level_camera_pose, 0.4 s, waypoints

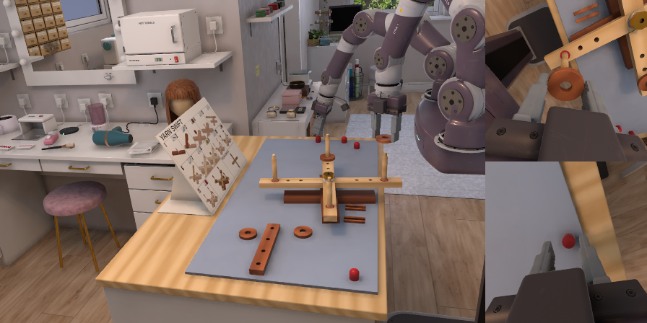R 258 638 1748, -23 97 11, 43 0 90, 37. L 375 482 1225, 0 100 0, -69 0 73, 50. Base. Camera 703, -3 40 92, 100 8 0
R565659687477597511543500590037 L594620556500600500431500573050 B500500500

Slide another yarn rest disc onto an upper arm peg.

R565660688478597511543499590037 L595621557501600500430501571040
